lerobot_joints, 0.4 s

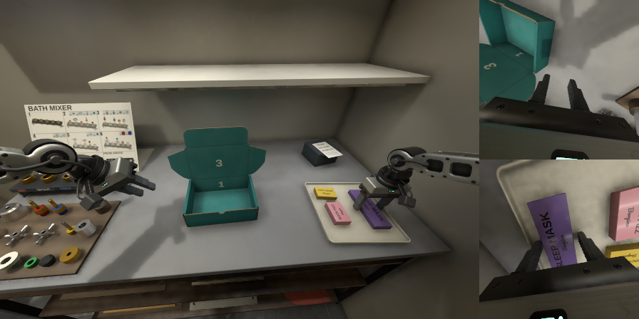R joints 97 76 -125 83 -84 63 -167, 397 -502 820, 0 0 -100, 13 99 0, 70. L joints 105 63 -119 107 -77 43 -140, 478 220 931, 30 -43 -85, 0 89 -45, 36. Torso joints 406. Base. Head -8 38. Camera 125 -12 1291, 78 -11 -62, -14 -99 0
{"right_j1.pos": 97.2, "right_j2.pos": 75.9, "right_j3.pos": -124.6, "right_j4.pos": 83.0, "right_j5.pos": -84.1, "right_j6.pos": 62.8, "right_j7.pos": -167.3, "right_grip.pos": 64, "left_j1.pos": 105.2, "left_j2.pos": 63.1, "left_j3.pos": -118.7, "left_j4.pos": 107.0, "left_j5.pos": -77.4, "left_j6.pos": 43.4, "left_j7.pos": -139.7, "left_grip.pos": 33, "t1.pos": 405.5, "forward.pos": 0.0, "left.pos": 0.0, "turn_left.pos": 0.0, "pan.pos": -8.0, "tilt.pos": 38.1}

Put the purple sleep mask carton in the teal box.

{"right_j1.pos": 97.1, "right_j2.pos": 75.9, "right_j3.pos": -124.6, "right_j4.pos": 83.0, "right_j5.pos": -84.1, "right_j6.pos": 62.8, "right_j7.pos": -167.3, "right_grip.pos": 59, "left_j1.pos": 105.2, "left_j2.pos": 63.1, "left_j3.pos": -118.7, "left_j4.pos": 107.0, "left_j5.pos": -77.4, "left_j6.pos": 43.4, "left_j7.pos": -139.7, "left_grip.pos": 33, "t1.pos": 405.5, "forward.pos": -0.1, "left.pos": 0.0, "turn_left.pos": 0.0, "pan.pos": -8.0, "tilt.pos": 38.0}
